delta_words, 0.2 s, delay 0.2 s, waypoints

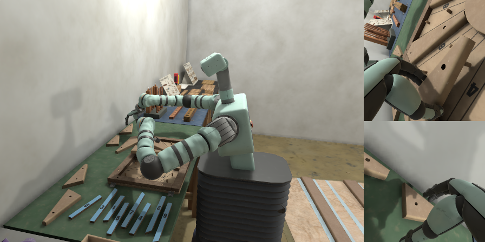R -304 574 1579, 0 100 0, -93 1 37, 77, tips 13 -6 105, 18 84 106, 4 84 105. L -173 583 1226, -28 96 5, -18 -1 -98, 46, tips 13 -9 104, 18 -67 105, 4 -69 105. Base. Camera 638, 1 32 95, 100 -4 0

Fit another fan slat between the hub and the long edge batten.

R down 1 away 1 tipaway 0 open 1t499500500i500501500m500501500 L right 15 down 12 away 1 cw 1 tipright 1 close 15t500483498i500510499m500506499 B500500500
